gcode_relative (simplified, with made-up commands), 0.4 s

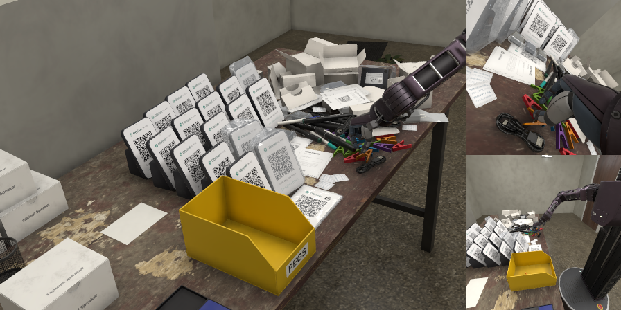R 480 -327 807, 7 -2 -100, 95 -32 7, 7, tips 12 25 104, 13 53 105, 5 36 63, -8 34 56, -18 33 50. Camera -38 801 1521, 56 -66 -50, -80 -60 -10

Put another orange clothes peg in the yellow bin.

G91 G1 X0.1 Y0.1 Z-18.9 A0.2 B-0.2 C0.4 S6.6
